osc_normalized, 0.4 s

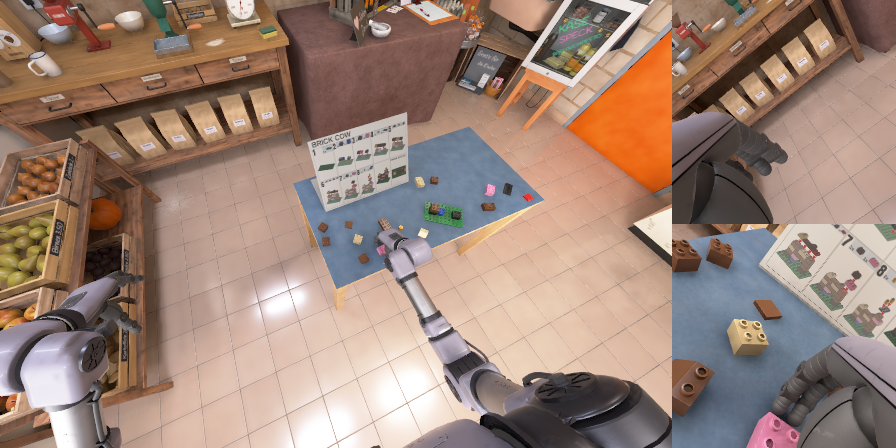R 449 -321 18, 0 0 -100, 100 2 0, 42, tips 15 18 124, 23 75 126, 5 75 125, -11 40 66, -27 38 59. L 471 364 307, 0 0 -100, -100 0 0, 96, tips 15 12 123, 26 -105 124, 5 -106 125, -16 -106 122, -40 -102 103. Base. Head -23 62. Camera 219 -25 842, 43 -18 -88, -39 -92 0

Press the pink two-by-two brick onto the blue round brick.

[0.000, 0.000, 0.000, 0.000, 0.000, 0.000, 0.33, 0.000, 0.031, 0.000, -0.008, -0.038, 0.000, 0.000, -0.028, 0.000, 0.000, 0.000, 0.000, 0.000, 0.000, 0.000, 0.000, 0.000, 0.000, 0.000, 0.000, 0.000, -1.00, 0.000, 0.000, 0.000, 0.000, 0.000, 0.000, 0.000, 0.000, 0.000, 0.000, 0.000, 0.000, 0.000, 0.000, 0.000, 0.000, 0.000, 0.000, 0.000, 0.000]
